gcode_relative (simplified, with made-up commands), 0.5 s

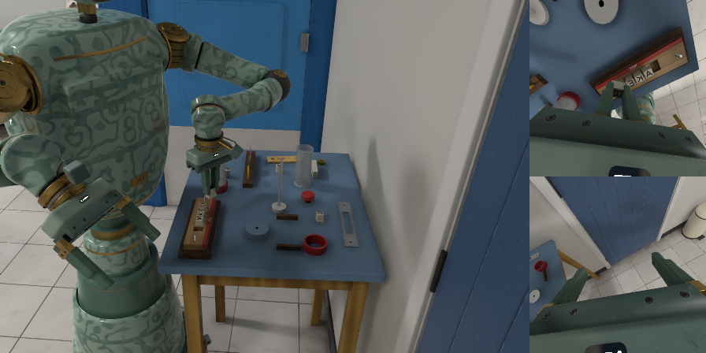R 480 -313 267, 76 16 -63, 20 -98 0, 110. L 297 104 110, 1 0 -100, -23 -97 0, 16. Base. Camera 920 -641 717, -45 73 -51, 84 54 3

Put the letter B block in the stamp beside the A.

T2 G91 G1 X17.1 Y-63.2 Z-10.5 A0.1 B-0.3 C-39.5 S0.0
